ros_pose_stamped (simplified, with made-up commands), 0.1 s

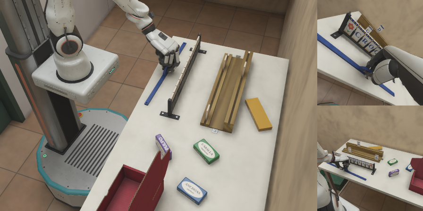R 416 232 31, 7 -17 -98, 100 5 7, 5, tips 21 53 176, 33 79 178, 9 79 178, -14 58 86, -30 57 77. Base. Camera 934 -836 1118, -31 58 -75, 89 45 -2
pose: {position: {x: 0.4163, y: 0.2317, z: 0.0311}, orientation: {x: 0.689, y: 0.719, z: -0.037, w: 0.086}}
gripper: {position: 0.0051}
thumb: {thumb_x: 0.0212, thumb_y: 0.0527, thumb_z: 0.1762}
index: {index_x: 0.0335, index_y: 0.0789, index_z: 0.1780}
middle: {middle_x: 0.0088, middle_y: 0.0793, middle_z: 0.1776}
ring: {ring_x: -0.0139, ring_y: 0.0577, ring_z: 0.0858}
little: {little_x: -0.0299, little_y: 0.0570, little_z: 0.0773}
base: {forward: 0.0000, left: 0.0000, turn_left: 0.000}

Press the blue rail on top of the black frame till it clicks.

pose: {position: {x: 0.4170, y: 0.2318, z: 0.0440}, orientation: {x: 0.689, y: 0.719, z: -0.037, w: 0.086}}
gripper: {position: 0.0000}
thumb: {thumb_x: 0.0251, thumb_y: 0.0847, thumb_z: 0.1627}
index: {index_x: 0.0302, index_y: 0.0629, index_z: 0.1710}
middle: {middle_x: 0.0078, middle_y: 0.0647, middle_z: 0.1700}
ring: {ring_x: -0.0139, ring_y: 0.0587, ring_z: 0.0822}
little: {little_x: -0.0301, little_y: 0.0580, little_z: 0.0746}
base: {forward: 0.0000, left: 0.0001, turn_left: 0.000}
